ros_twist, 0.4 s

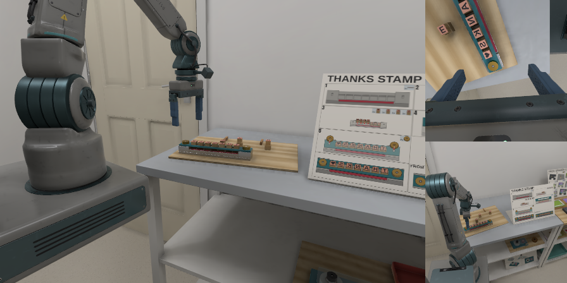R 425 -6 126, 0 1 -100, -100 -4 -1, 103. Base. Camera -148 -553 276, 76 59 -27, 61 -79 0

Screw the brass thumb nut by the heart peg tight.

twist: {linear: {x: -0.018, y: -0.043, z: 0.110}, angular: {x: 0.00, y: 0.00, z: 0.00}}
gripper: {position: 0.110}
cmd_vel: {linear: {x: 0.000, y: 0.000}, angular: {z: 0.000}}
